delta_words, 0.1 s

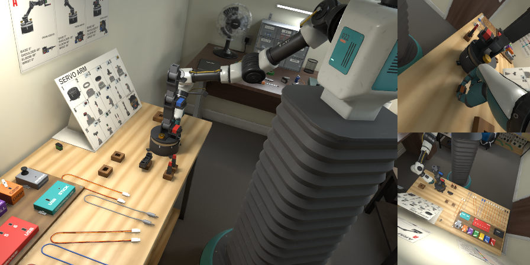R 23 742 1124, 0 100 0, -22 0 -97, 8, tips 15 31 124, 16 63 125, 7 44 68, -9 40 61, -21 39 54. Base. Camera 758, 10 55 83, 99 -17 0

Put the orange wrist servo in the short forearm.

R right 1 up 1 near 1 close 8t502518494i503482493m500500497r500500497l500501498 B500500500
